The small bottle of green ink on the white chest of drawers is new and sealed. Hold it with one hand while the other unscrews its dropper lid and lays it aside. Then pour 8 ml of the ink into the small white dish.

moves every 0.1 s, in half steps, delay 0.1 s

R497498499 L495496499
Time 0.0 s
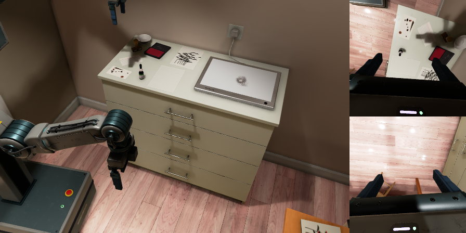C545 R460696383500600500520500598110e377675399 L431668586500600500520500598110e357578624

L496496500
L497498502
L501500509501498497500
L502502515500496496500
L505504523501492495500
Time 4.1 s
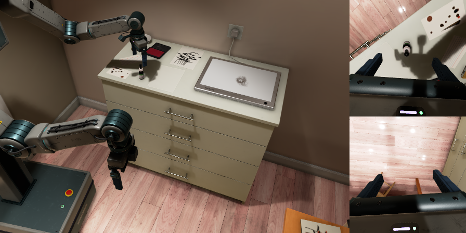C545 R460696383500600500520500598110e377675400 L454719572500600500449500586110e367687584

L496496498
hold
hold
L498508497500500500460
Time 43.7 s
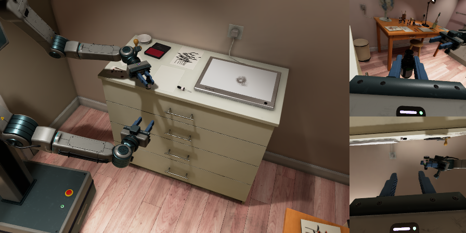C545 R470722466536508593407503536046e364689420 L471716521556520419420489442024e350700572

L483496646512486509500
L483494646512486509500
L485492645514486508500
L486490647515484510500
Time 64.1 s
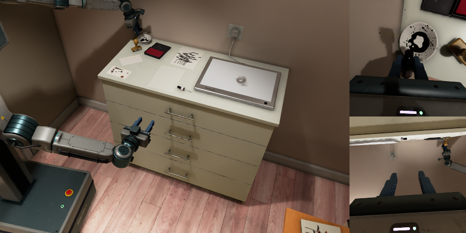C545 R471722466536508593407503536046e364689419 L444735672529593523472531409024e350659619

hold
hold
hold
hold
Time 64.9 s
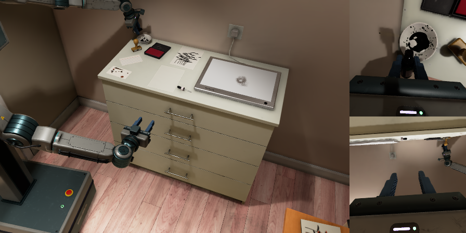C545 R471722466536508593407503536046e364689419 L444735672529593523472531409024e350659619

hold
hold
hold
hold
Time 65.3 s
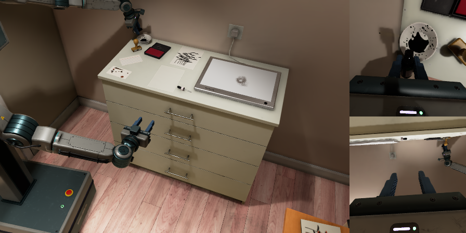C545 R471722466536508593407503536046e364689419 L444735672529593523472531409024e350659619

hold
hold
hold
hold
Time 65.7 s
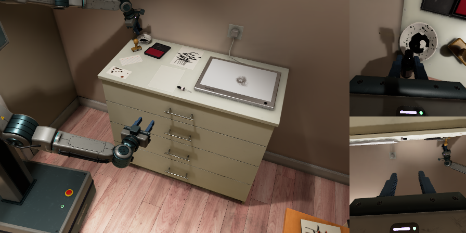C545 R471722466536508593407503536046e364689419 L444735672529593523472531409024e350659619

hold
hold
hold
hold
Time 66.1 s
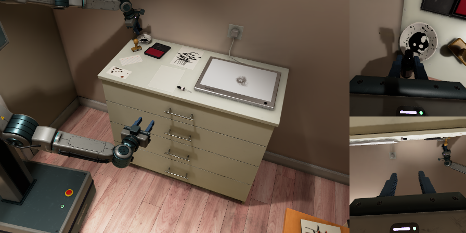C545 R471722466536508593407503536046e364689419 L444735672529593523472531409024e350659619

hold
hold
hold
hold
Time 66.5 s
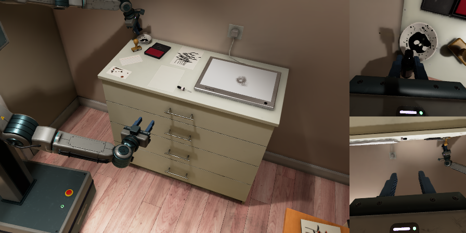C545 R471722466536508593407503536046e364689419 L444735672529593523472531409024e350659619

hold
hold
hold
hold
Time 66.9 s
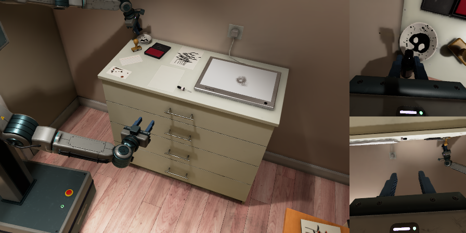C545 R471722466536508593407503536046e364689419 L444735672529593523472531409024e350659619

hold
hold
hold
hold
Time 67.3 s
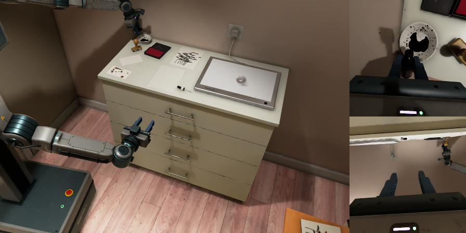C545 R471722466536508593407503536046e364689419 L444735672529593523472531409024e350659619

hold
hold
hold
hold
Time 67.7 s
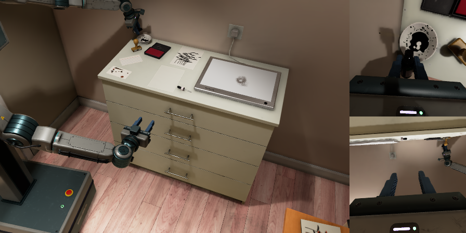C545 R471722466536508593407503536046e364689419 L444735672529593523472531409024e350659619

hold
hold
hold
hold
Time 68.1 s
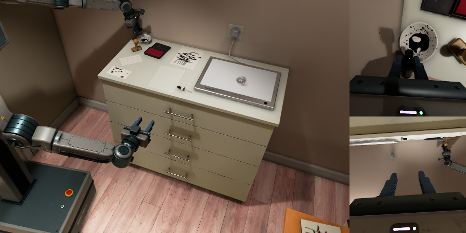C545 R471722466536508593407503536046e364689419 L444735672529593523472531409024e350659619

hold
hold
hold
hold
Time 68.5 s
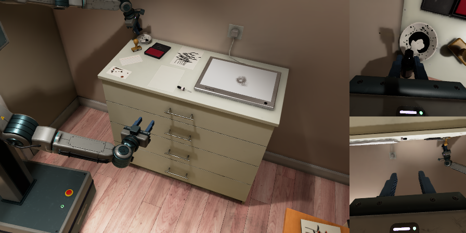C545 R471722466536508593407503536046e364689419 L444735672529593523472531409024e350659619

hold
hold
hold
hold
